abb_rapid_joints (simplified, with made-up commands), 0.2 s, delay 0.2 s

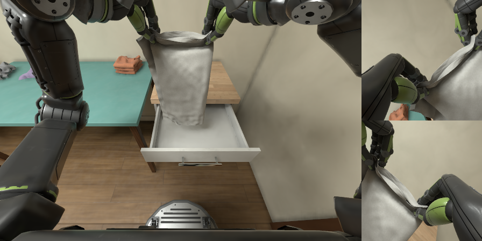R joints 106 43 -62 119 61 -74 56, 478 -69 1165, 54 25 -81, 73 34 59, 0, tips 15 38 125, 20 50 125, 4 48 126, -12 47 122, -28 49 109. L joints 81 20 -26 118 44 -101 34, 484 72 1167, 53 -25 -81, -74 34 -58, 0, tips 14 -39 125, 22 -52 126, 4 -51 126, -13 -47 122, -27 -49 109. Torso joints 288. Base. Head 0 48. Camera 101 0 1255, 67 0 -74, 0 -100 0
T_ROB_R: MoveAbsJ [106.4,42.9,-62.1,119.2,60.7,-74.3,55.9], v10, fine, tool0;
T_ROB_R: g_MoveTo 0.0;
T_ROB_R: Set_thumb [15.5,38.3,124.8];
T_ROB_R: Set_index [20.4,50.4,125.5];
T_ROB_R: Set_middle [3.8,48.1,126.1];
T_ROB_R: Set_ring [-12.3,46.9,121.6];
T_ROB_R: Set_little [-27.6,48.8,109.3];
T_ROB_L: MoveAbsJ [80.7,20.0,-25.7,117.7,44.4,-100.9,33.7], v10, fine, tool0;
T_ROB_L: g_MoveTo 0.0;
T_ROB_L: Set_thumb [14.2,-38.8,125.2];
T_ROB_L: Set_index [22.3,-52.0,126.2];
T_ROB_L: Set_middle [4.5,-51.2,125.7];
T_ROB_L: Set_ring [-12.7,-46.7,121.7];
T_ROB_L: Set_little [-27.1,-49.1,109.4];
Set_torso [287.8];
Set_base [0.0,0.0,0.0];
Set_head [0.1,47.9];

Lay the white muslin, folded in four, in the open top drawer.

T_ROB_R: MoveAbsJ [99.1,45.5,-64.3,127.3,52.3,-72.7,61.2], v200, fine, tool0;
T_ROB_R: Set_thumb [17.3,58.4,117.5];
T_ROB_R: Set_index [19.6,38.2,120.6];
T_ROB_R: Set_middle [4.1,42.0,122.7];
T_ROB_R: Set_ring [-12.3,46.5,122.0];
T_ROB_R: Set_little [-27.5,48.8,109.3];
T_ROB_L: MoveAbsJ [71.1,23.3,-25.7,126.5,41.6,-98.6,35.6], v200, fine, tool0;
T_ROB_L: Set_thumb [16.5,-60.9,116.8];
T_ROB_L: Set_index [20.0,-38.3,120.3];
T_ROB_L: Set_middle [4.7,-45.1,122.7];
T_ROB_L: Set_little [-27.0,-49.1,109.4];
Set_base [0.0,-0.1,0.0];
